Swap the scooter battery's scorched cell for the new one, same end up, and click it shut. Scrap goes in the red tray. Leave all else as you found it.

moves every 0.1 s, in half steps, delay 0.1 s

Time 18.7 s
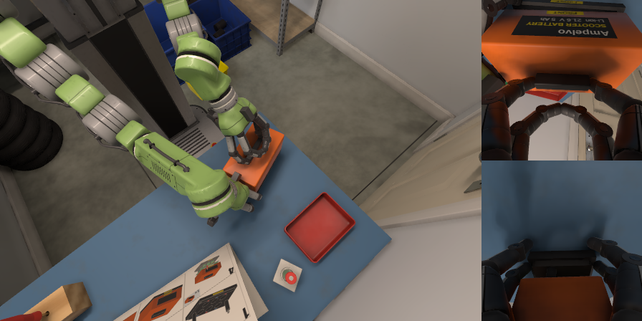C569 R487664287514596523414501550072t518455646i518543647m482551646r482450646e417611319 L502633308545581463550511586063t518540646i518461647m482495640r482505640e452620394

Rr500513500 L498492500500500500500
L498488500502500500500
Rm500487501r500513501 L496486500502500500500
Rr500514501 L498484500502500498500
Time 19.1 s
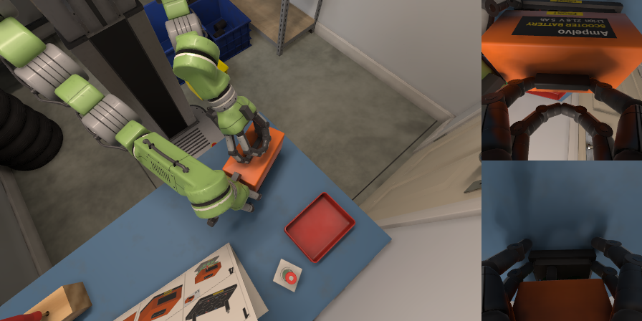C569 R487663287514596523414501550076t518454646i518547647m482548645r482452646e417611318 L502631307546582465550509586063t518540646i518461647m482495640r482505640e452618393

Rt500497500i500503500m500489501r500511501 L498486502502500498500
Rt500491500i500508500m500496502r500504502 L498488502502500500500
Rt500486500i500514500m500503503r500497502 L498488502502500500500
Rt500486500i500517500m500511503r500488502
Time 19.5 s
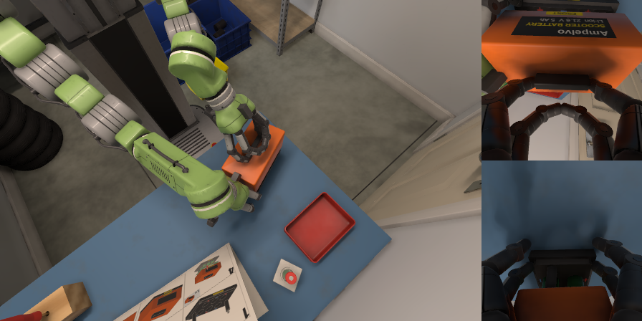C569 R487663286514596523414501550087t518448647i518551647m482549646r482452647e417611318 L502629307547582466550507586063t518539646i518461647m482495640r482505640e452617392

Rt500485500i500516500m500518502r500481501 L500496502
Rm500518500r500481499
Rt500493500i500506500m500513499r500486498
Rt500497500m500508498r500491498
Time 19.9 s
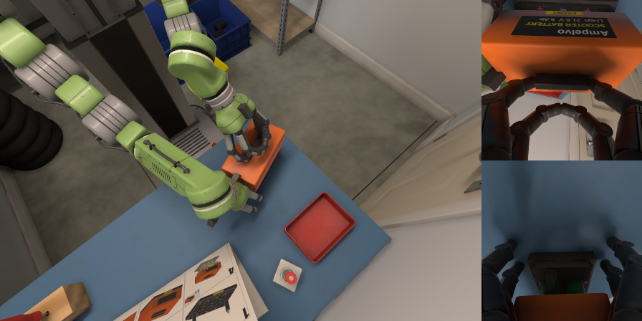C569 R487664286513596523414500550122t518431647i518569647m482570648r482431648e417611319 L502629307547582467550506586063t518539646i518461647m482495640r482505640e452617392

Rt500499500
R496498498m500501500
R489494483t500501500m500499500r500501500
R479490471m500497500r500504500 L496492502502500500500
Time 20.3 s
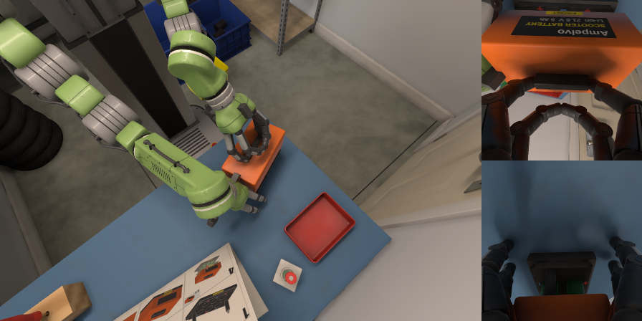C569 R487665286513596523414500550126t518429647i518571647m482575646r482424646e417611318 L502629307547582467550506586063t518540646i518461647m482495640r482505640e452617392

R470484460t500504501i500495501m500494502r500507502 L492482498506500498500
R458482456500504500500t500512503i500482504m500482505r500518505 L490466495508500496500
R446480457500512500500t500503500i500497500m500497500r500504500 L492450496
R432476460500518500500t500505499i500496499m500495498r500505499 L490448497
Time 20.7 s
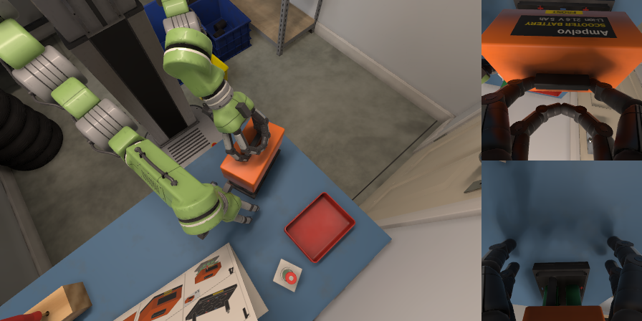C569 R481662278514596522414500551115t518434648i518565648m482568649r482432648e414610315 L502625307548582469551503586063t518540646i518461647m482495640r482505640e452614389

R420474460500520502500t500504498i500496497m500498496r500504497 L480452497500504500500
R412472457500522502500t500507499i500493498m500493498r500508498 L460464490500510500500e495492482
R410472457500524500500t500507499i500491499m500490499r500510499e474502493 L437482477500518500500e487500487
R410474457500524500500t500508500i500488500m500488500r500511500 L414496467500526500500
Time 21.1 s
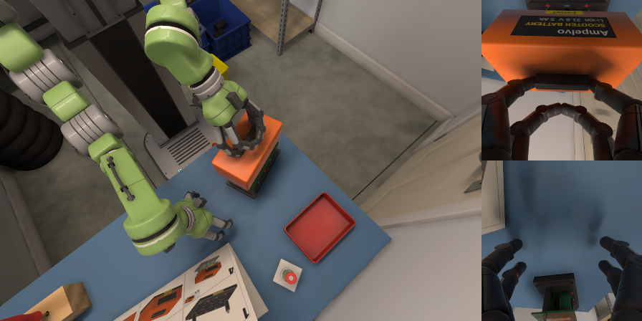C569 R464657269517597520423501564099t518442647i518557647m482560647r482441647e404612313 L497616305547582468554502584063t518540646i518461647m482495640r482505640e452609386

R408474457500524500500t500507500i500488500m500488500r500512500 L394498460500532500500
R410472457502524502500t500506500i500488500m500488500r500512500 L386498458500534500500
R410472457502524502500t500506500i500489500m500488500r500512500 L382498456500534502500
R410474457500524502500t500506500i500495500m500490500r500505500 L390514454500536502500
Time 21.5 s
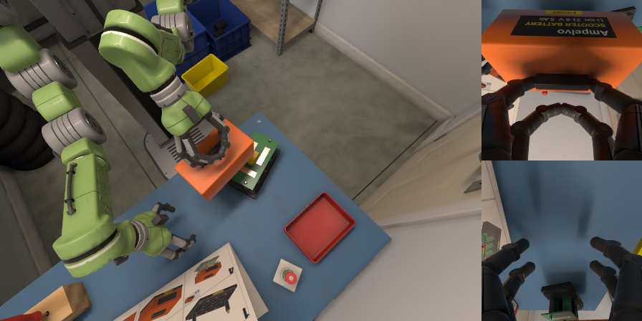C569 R445651259521596516436501577078t518451646i518544646m482546646r482455647e393612312 L475615296539582459571501570063t518540646i518461647m482495640r482505640e446610384

R412474459500524502500t500508500i500495500m500495500r500505500 L406544451500538502500
R416474462500522500500t500508500m500497500r500504500 L428568454500536502500
R426476466500520500500t500504500i500491499m500491499r500509499 L454580464498530502500
R441480473500516502500t500516498i500474494m500473494r500527494 L477580477498520502500e501536514
